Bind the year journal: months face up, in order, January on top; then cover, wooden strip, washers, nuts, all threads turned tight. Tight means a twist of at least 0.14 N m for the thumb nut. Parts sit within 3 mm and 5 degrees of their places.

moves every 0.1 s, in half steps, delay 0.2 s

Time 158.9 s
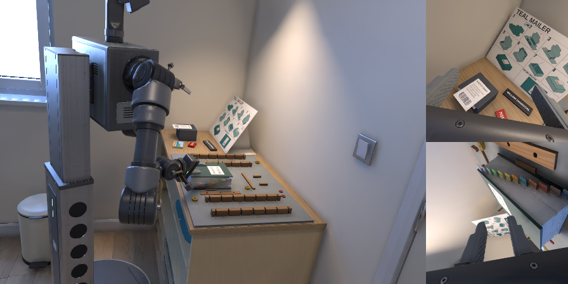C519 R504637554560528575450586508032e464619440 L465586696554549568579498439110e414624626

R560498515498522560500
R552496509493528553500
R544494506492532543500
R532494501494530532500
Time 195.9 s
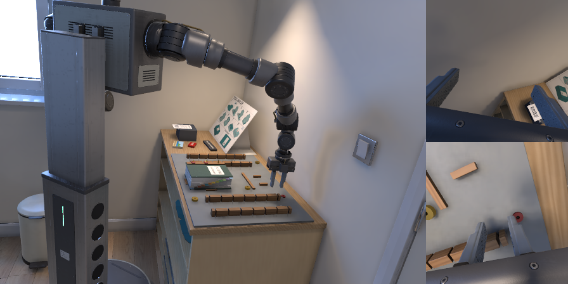C519 R588653558500600500600500508033e560535528 L390557707520549585598498478110e374596622

hold
hold
hold
hold
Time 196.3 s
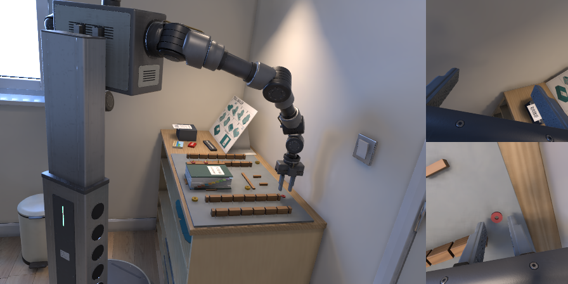C519 R594655557500600500600500507033e559539531 L390557707520549585598498478110e374596622

R500522500
R499540498
R499538498
R500524500
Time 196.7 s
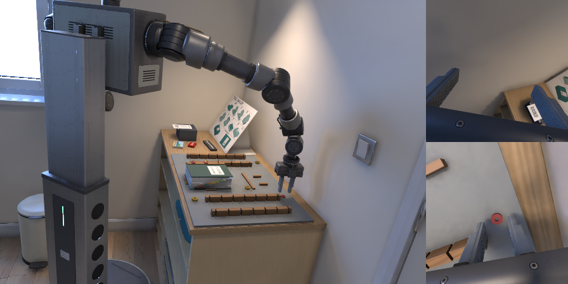C519 R594658557500600500600500507033e558541532 L390557707520549585598498478110e374596622

R499512498
hold
hold
hold
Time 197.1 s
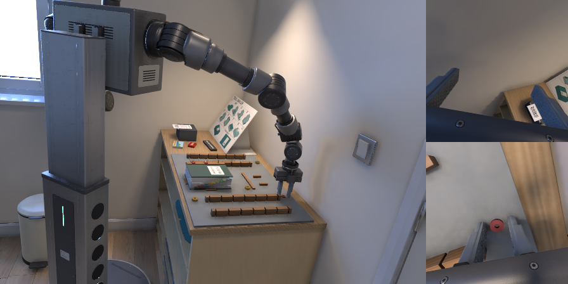C519 R594662556500600500600500507033e556546535 L390557707520549585598498478110e374596622

R500500500500500500467
hold
hold
hold
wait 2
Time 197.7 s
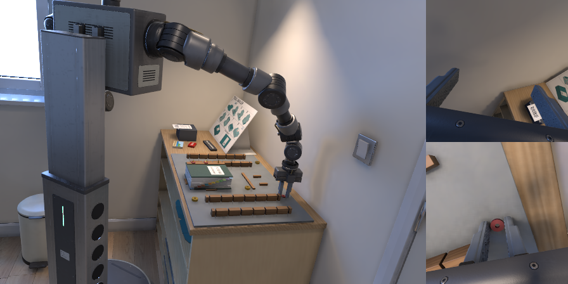C519 R594662556500600500600500507023e556546534 L390557707520549585598498478110e374596622

R500498500
R500486500
R500470500
R500454500
R494446502
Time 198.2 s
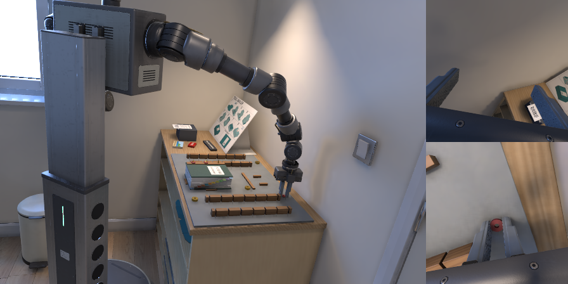C519 R594661556500600500600500507018e557545534 L390557707520549585598498478110e374596622

R474448511501498502500
R449452524499496503500
R424456537498492501500
R406462546498490501500e506464494
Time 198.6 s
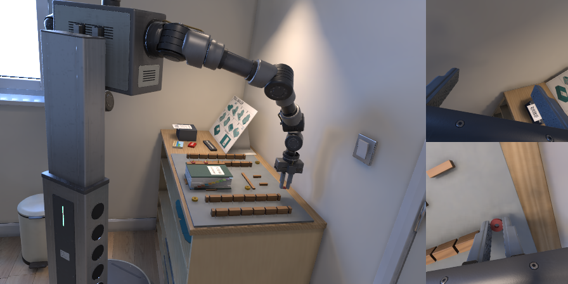C519 R592651557500600500600500508018e560535528 L390557707520549585598498478110e374596622

R393466552501490502500e505470509
R384470556501488502500e502482518
R380472557499486503500
R380476557499488503500
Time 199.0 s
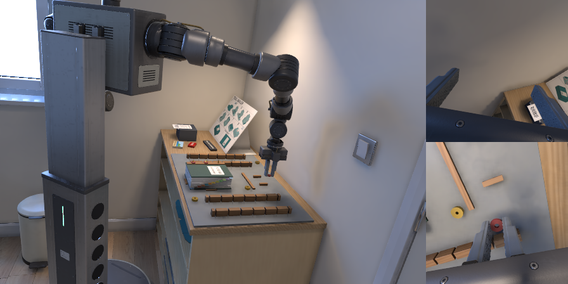C519 R573643566500600500599500514018e562527526 L390557707520549585598498479110e374596622

R380480557500488500500
R382482556500488500500
R388484554500488500500
R396486549500490500500e482506581
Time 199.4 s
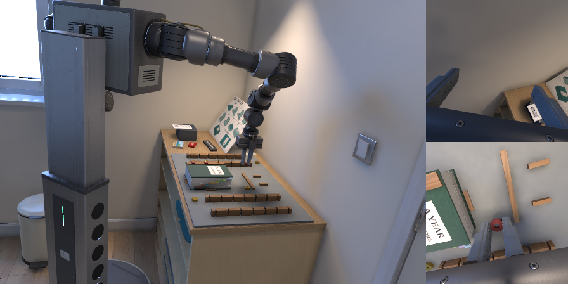C519 R547637579500600500597500523018e561527535 L390557707520549585598498479110e374596622

R416492538501492502500e480504571
R436494529501492502500
R465500516
R489506504
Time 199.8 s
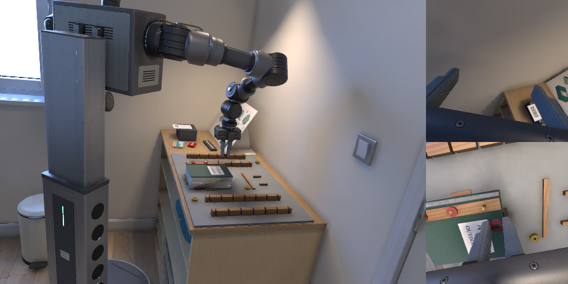C519 R525634589500600500595500531018e557528551 L390558707520549585598498478110e374596622

hold
hold
hold
hold
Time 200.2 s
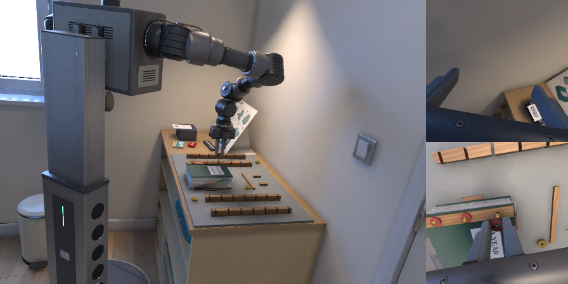C519 R521635591500600500595500533018e556529555 L390557707520549585598498478110e374596622

R500516500
R502534499
R504536499
R502526499
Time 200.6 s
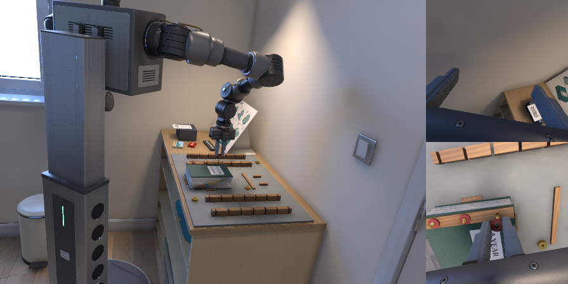C519 R521637591500600500595500533018e555530555 L390557707520549585598498478110e374596622

R500520500
R500516500
R498516501
R500516500
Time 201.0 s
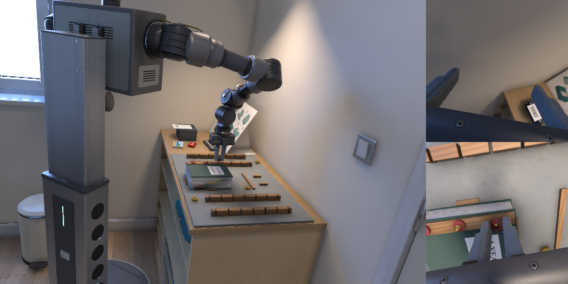C519 R521643591499600500595501533018e554534556 L390557707520549585598498478110e374596622

hold
hold
R500500500
hold
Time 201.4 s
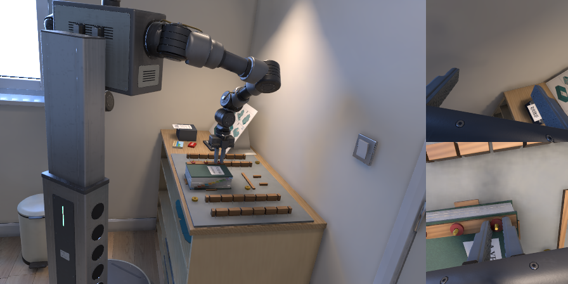C519 R521645591499600500595501533018e554536556 L390557707520549585598498478110e374596622

R500500500499500498520
hold
R500500500500500500500
hold
hold
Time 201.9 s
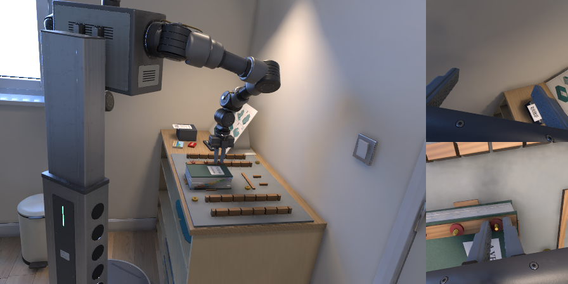C519 R521645591500600500595500533026e554536556 L390557707520549585598498478110e374596622

hold
R500496500
R500476500
R503456497500504500500
R518460485500518500500
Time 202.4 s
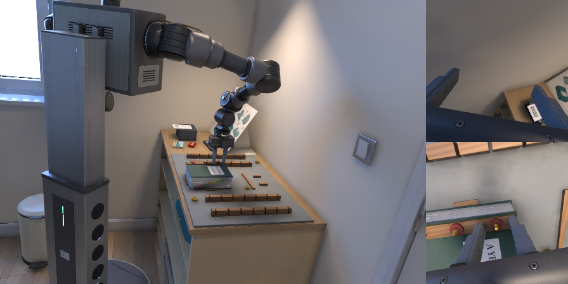C519 R521645591500600500595500533038e554536556 L390557707520549585598498478110e374596622

R538476470499536503500
R557496457499552503500e522486435
R571510448499566503500e520490425
R576524444501572502500
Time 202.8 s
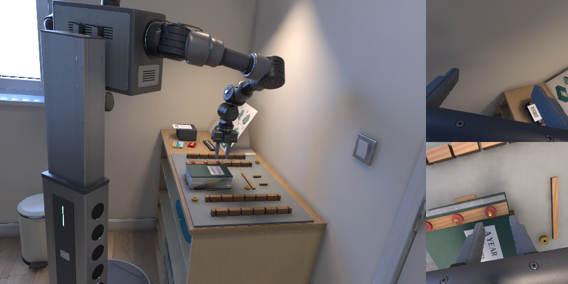C519 R525638588499600500598501520038e557531550 L390557707520549585598498478110e374596622

R576536439500574500500
R575548442499572498500
R572554445499568498500
R560554453499558498500
